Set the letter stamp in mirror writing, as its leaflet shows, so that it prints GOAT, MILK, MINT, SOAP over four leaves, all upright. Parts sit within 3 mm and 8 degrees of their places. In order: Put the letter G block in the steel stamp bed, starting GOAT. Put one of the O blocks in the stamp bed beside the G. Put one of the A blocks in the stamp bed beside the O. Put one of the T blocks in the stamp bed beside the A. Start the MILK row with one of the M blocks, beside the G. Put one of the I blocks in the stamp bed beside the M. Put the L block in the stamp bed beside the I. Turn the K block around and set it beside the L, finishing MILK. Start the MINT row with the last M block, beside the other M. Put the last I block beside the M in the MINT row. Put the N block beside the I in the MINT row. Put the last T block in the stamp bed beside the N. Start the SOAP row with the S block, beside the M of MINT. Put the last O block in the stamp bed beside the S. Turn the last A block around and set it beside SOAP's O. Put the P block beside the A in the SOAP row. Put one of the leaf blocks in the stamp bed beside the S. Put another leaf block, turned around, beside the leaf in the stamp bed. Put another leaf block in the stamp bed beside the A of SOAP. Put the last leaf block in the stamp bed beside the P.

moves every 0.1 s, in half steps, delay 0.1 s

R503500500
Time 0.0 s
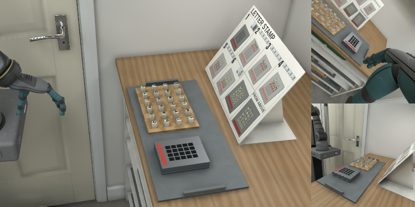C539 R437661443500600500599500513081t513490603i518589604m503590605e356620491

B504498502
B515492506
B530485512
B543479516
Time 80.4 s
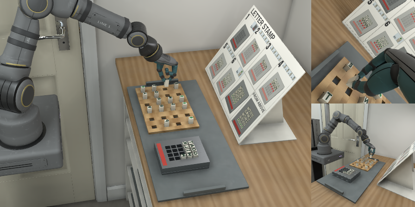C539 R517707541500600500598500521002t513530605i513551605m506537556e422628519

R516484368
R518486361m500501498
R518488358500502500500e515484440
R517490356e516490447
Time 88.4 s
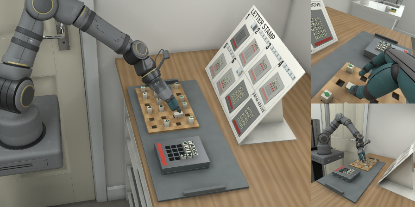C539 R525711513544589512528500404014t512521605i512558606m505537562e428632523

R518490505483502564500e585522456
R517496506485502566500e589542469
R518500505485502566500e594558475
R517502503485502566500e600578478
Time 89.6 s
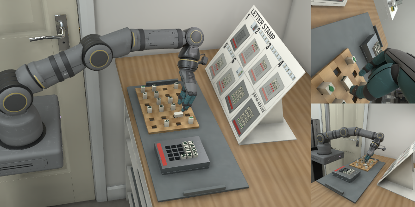C539 R529713514467594491525500403014t512521605i512558606m505537562e462665514

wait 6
R500498500
hold
hold
hold
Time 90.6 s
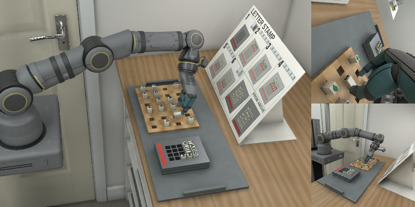C539 R529714514466594491525500403014t512521605i512558606m505537562e462666514

R501510499500502500500
R501522499500504500500
R501528499
R500528497500504500500
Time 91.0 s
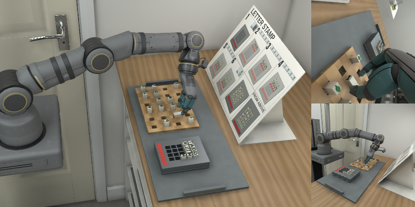C539 R529716514466594492524500403014t512521605i512558606m505537562e463667514

R500520497
R500514497
Re505504493
R500504500
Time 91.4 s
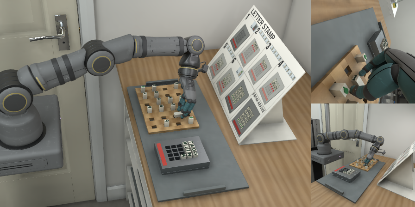C539 R529719514466594492523500403014t512521605i512558606m505537562e463669514

hold
hold
hold
hold
Rt500503500i500496500
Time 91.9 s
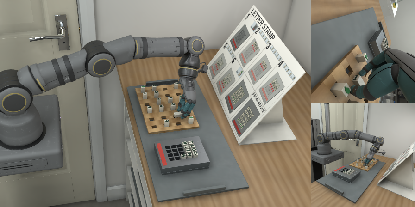C539 R529720514466594492523500403014t512521605i512558606m505537562e464669513

Rt501505500i501494500
Ri501493500
Rt500505500i501493500
Rt500505500i501493500
Ri501493500
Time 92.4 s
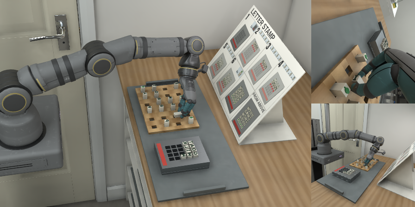C539 R529719514466594492523500403006t513527605i513552606m505537562e464669513

Ri501493499
Rt500504498i501492497
Rt501508497i502489496m500500498
Rt501512496i502487495m500500497
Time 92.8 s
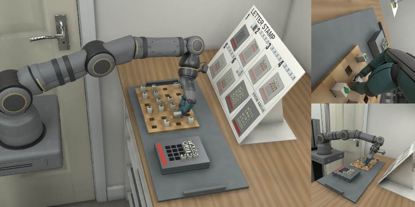C539 R529719514466594492523500403004t513527605i513550607m505537562e464669513

R500496500
R500478500t501512496m500500497
R499456499t501510497i502489496m500500497
R500436497t500507498i501493498
